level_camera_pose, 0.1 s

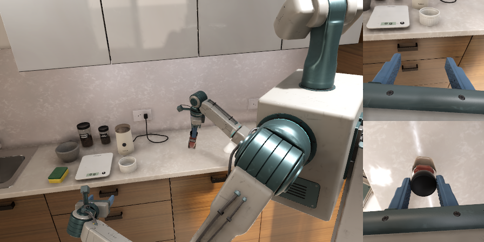R 29 682 1278, -14 97 19, -1 -19 98, 40. L -353 718 833, 2 35 94, 100 5 -3, 72. Camera 1730, -2 43 90, 100 5 0
R507671569486597519499481598040 L412680458502535594600505497072

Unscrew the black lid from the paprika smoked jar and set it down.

R490671557492599513506487599000 L420686476507531595600502491072
